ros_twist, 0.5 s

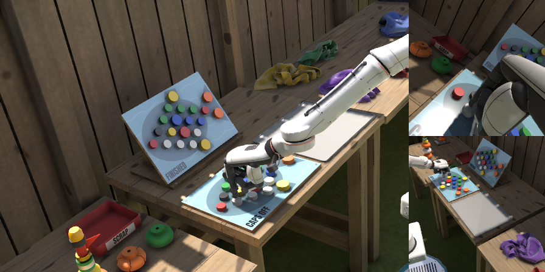R 473 580 872, 22 19 -96, 89 37 28, 0, tips 30 62 114, 25 67 176, 9 62 106, -14 57 94, -31 55 85. Base. Camera -575 1289 1764, 75 -46 -47, -58 -80 -16

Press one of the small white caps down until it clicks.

twist: {linear: {x: -0.002, y: -0.001, z: -0.025}, angular: {x: 0.00, y: 0.00, z: 0.00}}
gripper: {position: 0.000}
thumb: {thumb_x: 0.000, thumb_y: 0.000, thumb_z: 0.000}
index: {index_x: 0.001, index_y: 0.000, index_z: 0.001}
middle: {middle_x: 0.000, middle_y: 0.000, middle_z: 0.000}
ring: {ring_x: 0.000, ring_y: 0.000, ring_z: 0.000}
little: {little_x: 0.000, little_y: 0.000, little_z: 0.000}
cmd_vel: {linear: {x: 0.000, y: 0.000}, angular: {z: 0.000}}
